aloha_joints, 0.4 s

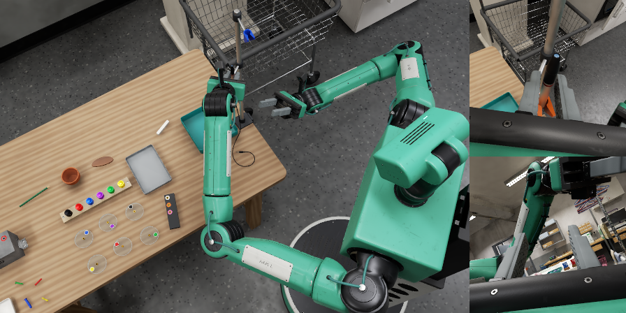R joints 10 65 -37 125 -135 -38 32, 487 -209 426, 49 69 53, 87 -40 -28, 50. L joints 73 -1 -59 79 -105 57 -11, 628 -259 466, 16 -84 -52, -98 -18 -1, 18. Torso joints 694. Camera 268 471 1628, 19 -37 -91, -92 -38 -4
[1.269, -0.010, -1.033, 1.386, -1.835, 0.999, -0.193, 0.16, 0.180, 1.139, -0.648, 2.181, -2.358, -0.661, 0.553, 0.45, 0.694]

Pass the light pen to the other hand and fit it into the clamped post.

[1.269, -0.009, -1.033, 1.389, -1.834, 1.001, -0.191, 0.51, 0.180, 1.139, -0.648, 2.181, -2.358, -0.661, 0.553, 0.45, 0.694]
